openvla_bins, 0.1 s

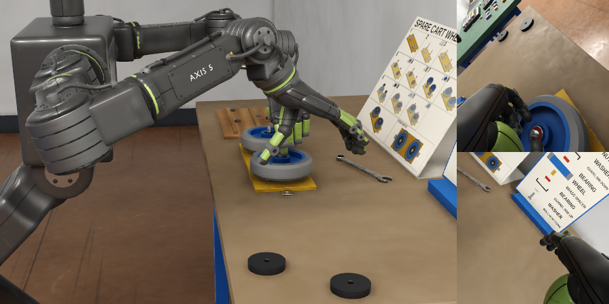R 128 9 1169, 2 95 31, 93 -13 33, 96, tips 15 -31 112, 21 124 112, 4 125 113, -12 125 110, -29 120 89. L 106 3 1477, 7 94 34, -10 -34 94, 15, tips 18 -26 107, 17 -68 108, 7 -44 70, -10 -41 62, -22 -40 56. Base. Camera 508, -2 -95 -31

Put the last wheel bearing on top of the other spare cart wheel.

128 128 128 128 128 128 255 128 128 128 128 128 128 128 128 128 128 128 128 128 128 128 128 127 128 125 128 131 38 127 127 127 128 128 128 128 128 128 128 128 129 128 128 129 128 128 128
